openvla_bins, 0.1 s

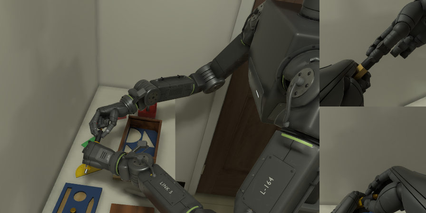R -174 79 786, -22 87 -44, -97 -24 1, 6, tips 12 30 104, 19 47 104, 4 50 105, -8 36 47, -18 35 42. L -211 137 812, -55 20 81, 75 54 38, 17, tips -11 -6 100, 17 -35 53, 4 -35 55, -8 -32 46, -18 -31 47. Base. Camera 1516, 12 -81 -57

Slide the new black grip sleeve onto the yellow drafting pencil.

128 128 128 128 128 128 0 128 123 130 128 130 129 128 131 130 128 128 128 128 128 128 128 128 128 128 128 128 57 128 128 128 128 128 128 128 128 128 128 128 128 128 128 128 128 128 128
